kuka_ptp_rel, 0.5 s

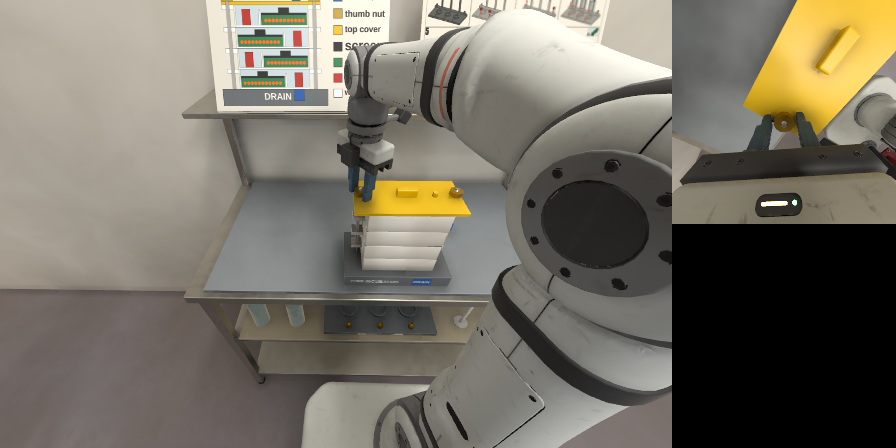R joints -16 -1 100 0 80 67, 450 110 257, 0 0 -100, -78 -62 0, 34. Torso joints 386. Base. Head 1 43. Camera 6 152 572, 73 2 -68, 2 -100 0

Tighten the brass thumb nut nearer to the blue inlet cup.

PTP_REL {A1 1.68, A2 -0.48, A3 -7.09, A4 0.07, A5 7.53, A6 -15.88}
GRIP(38.3)
